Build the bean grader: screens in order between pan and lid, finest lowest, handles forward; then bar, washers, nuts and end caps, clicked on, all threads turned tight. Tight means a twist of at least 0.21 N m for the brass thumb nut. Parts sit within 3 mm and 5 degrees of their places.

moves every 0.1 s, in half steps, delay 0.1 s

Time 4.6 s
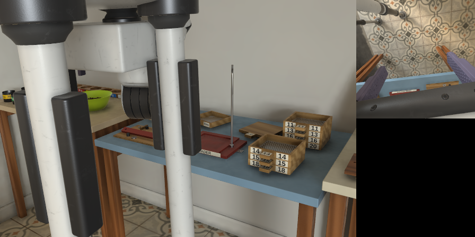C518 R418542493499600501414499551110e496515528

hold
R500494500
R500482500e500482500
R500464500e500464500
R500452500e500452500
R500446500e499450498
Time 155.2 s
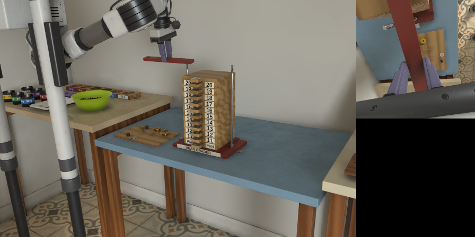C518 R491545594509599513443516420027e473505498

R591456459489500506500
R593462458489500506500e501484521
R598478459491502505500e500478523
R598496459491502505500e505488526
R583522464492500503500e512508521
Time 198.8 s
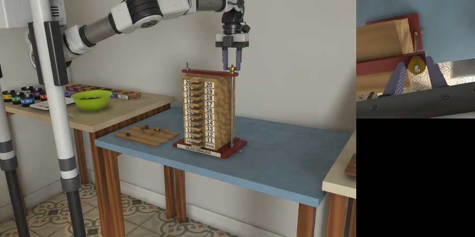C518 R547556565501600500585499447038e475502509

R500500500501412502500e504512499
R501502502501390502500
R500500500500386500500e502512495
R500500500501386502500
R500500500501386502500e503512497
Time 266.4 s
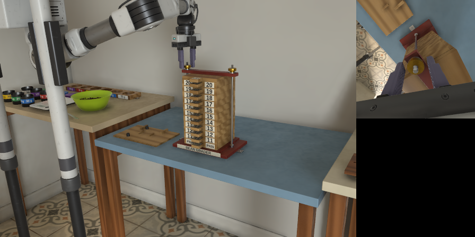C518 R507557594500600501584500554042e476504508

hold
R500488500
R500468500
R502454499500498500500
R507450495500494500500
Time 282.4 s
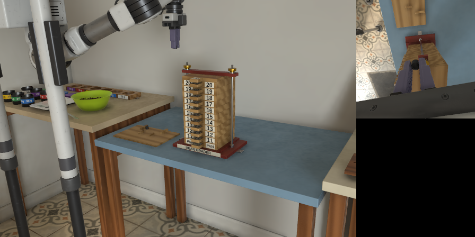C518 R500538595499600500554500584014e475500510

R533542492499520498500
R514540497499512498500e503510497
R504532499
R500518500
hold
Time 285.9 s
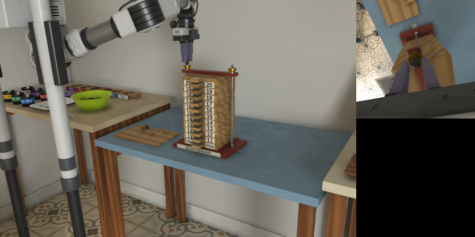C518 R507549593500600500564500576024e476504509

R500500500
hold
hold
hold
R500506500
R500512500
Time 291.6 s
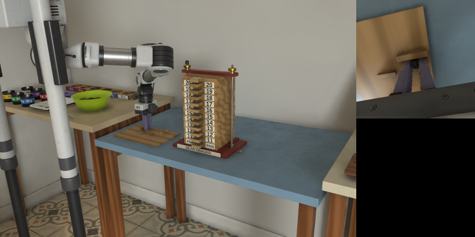C518 R459634632500600500556500583013e483543550

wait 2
R500480500
R502460499
R508448493
R517442488e506462476
R528430477500502500500e509454465
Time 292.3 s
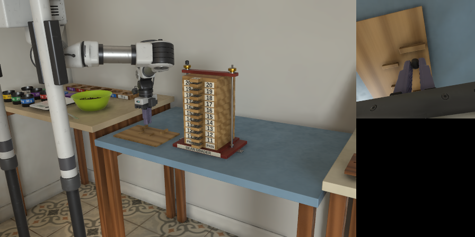C518 R460624630500600500556500583013e484537547

R538414469
R545406465
R547406464e500444447
R546408462e496444448
R546406462e494448447
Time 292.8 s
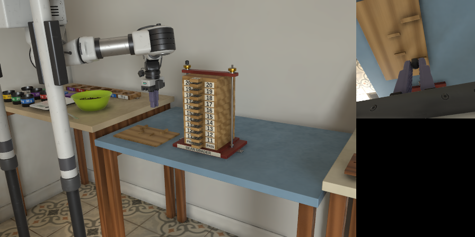C518 R470602622500600500557499582013e485526535

R546406462498502501500e492454448
R546406462e489454453
R548410462e487456458
R550410461e485458459
R552412460500502500500e485466459
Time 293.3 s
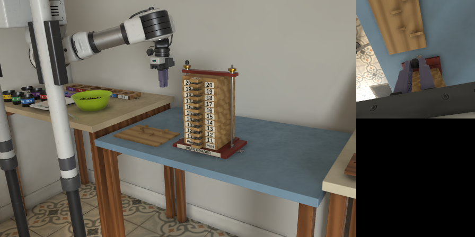C518 R484575611500600500558500582013e481511520

R554412460e484466461
R557416456500502500500e483468466
R560418455e483470470
R563424452500502500500e484474474
R569430450e486478478
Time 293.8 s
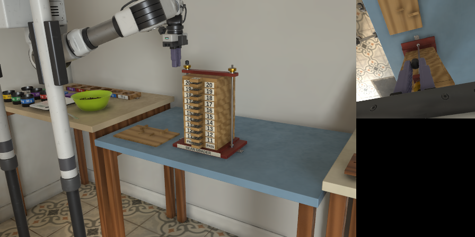C518 R499553599500600500559500581013e477504511

R574438446498502501500e489484481
R577448443498502501500e491486486
R583458441500504500500e493492487
R587466439e495496493
R589472439499504498500e500498500
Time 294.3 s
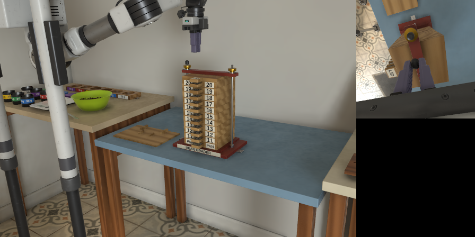C518 R520539584499600501560500580013e475501508

R588478437497504499500e502500506
R588490437500506500500e506504511
R589504439500506500500e505510513
R580528444499506498500
R567548455499506498500
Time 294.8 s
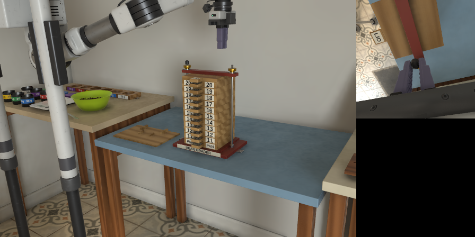C518 R543539568499600500564500577013e476503510

R539556473
R516548490
R502528499
R500510500
hold
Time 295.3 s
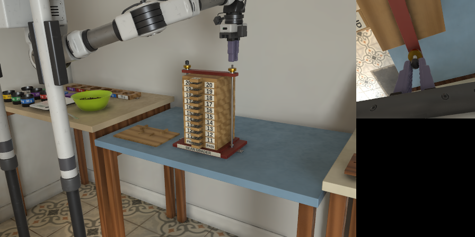C518 R548548564500600500566500575013e478508509

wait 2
R500504500
R500510500
R499512498
R499512498
R499512498
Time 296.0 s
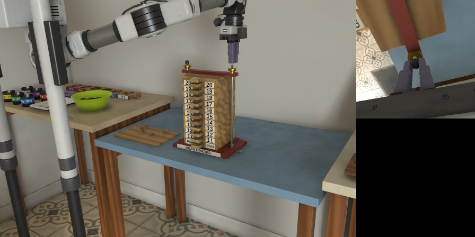C518 R548550564500600500566500575013e478510509

R500512500
R500512500
R500512500
R500512500
R500512500e499498498
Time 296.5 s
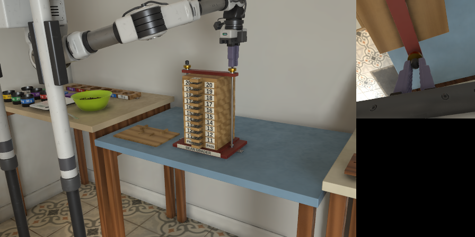C518 R548553564500600500566500575013e478511508

hold
R500502500
hold
hold
hold
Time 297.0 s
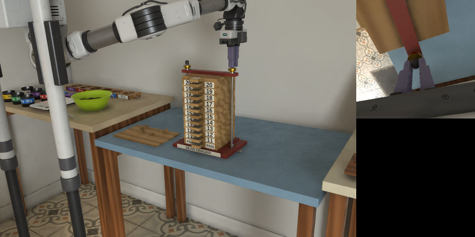C518 R548553564500600500566500575013e478510508

hold
hold
R500500500500500500514
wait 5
R500496500
R500478500
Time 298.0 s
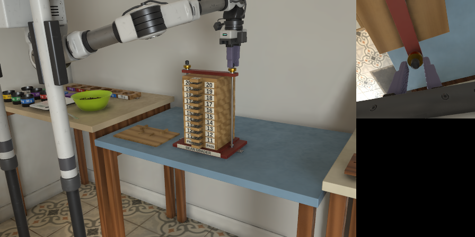C518 R548553564500600500566500575027e478510508

R498458501500500500540
R480446497500500500540
R457446492498500501540
R433452484500500500540
R415460482500500500540
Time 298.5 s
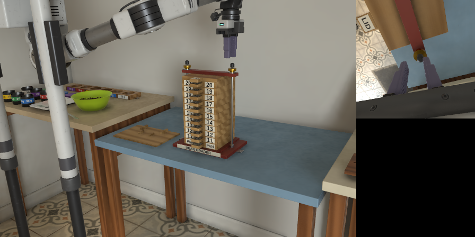C518 R542542563500600500566500575042e475504503

R408466480500500500540
R411468483501500502527e462476441
R429476485
R450484490
R473492495
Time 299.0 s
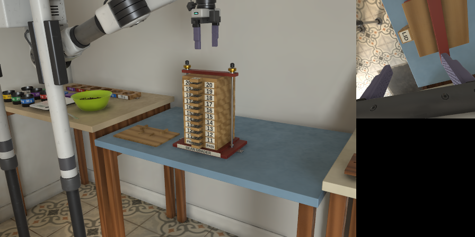C518 R522534558501600500566500575090e467500490

hold
hold
hold
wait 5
R502500499
hold
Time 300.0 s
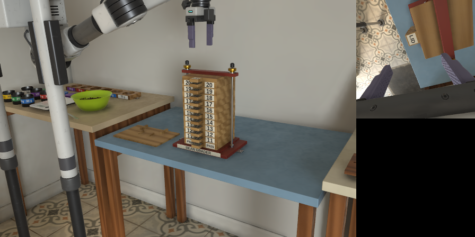C518 R519533558500600500566500575090e465499488

hold
hold
hold
hold
hold
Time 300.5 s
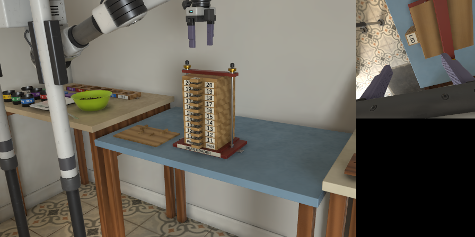C518 R519533558500600500566500575090e466499488

hold
hold
hold
hold
hold
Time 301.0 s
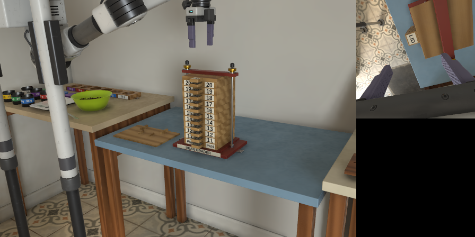C518 R519533558500600500566500575090e466499488

done
